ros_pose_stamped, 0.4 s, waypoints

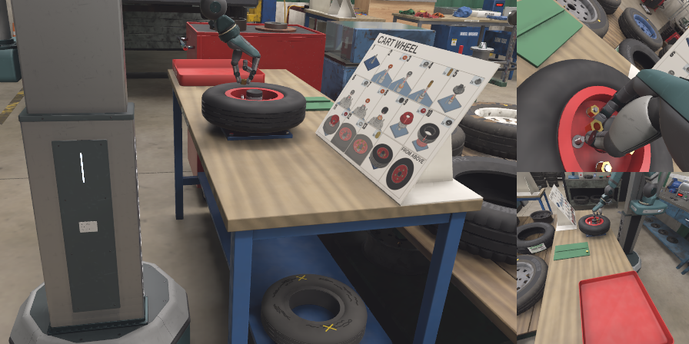R 89 -464 949, 6 7 -100, -6 -100 -7, 5, tips 16 32 124, 16 60 126, 6 44 63. Base. Camera -1366 -175 1261, 90 -22 -39, -21 -98 5
pose: {position: {x: 0.0887, y: -0.4641, z: 0.9493}, orientation: {x: -0.998, y: 0.032, z: -0.030, w: 0.034}}
gripper: {position: 0.0047}
thumb: {thumb_x: 0.0157, thumb_y: 0.0323, thumb_z: 0.1240}
index: {index_x: 0.0162, index_y: 0.0599, index_z: 0.1256}
middle: {middle_x: 0.0063, middle_y: 0.0441, middle_z: 0.0634}
base: {forward: 0.0000, left: 0.0000, turn_left: 0.000}

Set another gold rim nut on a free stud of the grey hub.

pose: {position: {x: 0.0839, y: -0.4618, z: 0.9468}, orientation: {x: -0.998, y: 0.035, z: -0.029, w: 0.035}}
gripper: {position: 0.0000}
thumb: {thumb_x: 0.0164, thumb_y: 0.0422, thumb_z: 0.1212}
index: {index_x: 0.0176, index_y: 0.0501, index_z: 0.1225}
middle: {middle_x: 0.0062, middle_y: 0.0441, middle_z: 0.0633}
base: {forward: 0.0000, left: 0.0000, turn_left: -0.001}
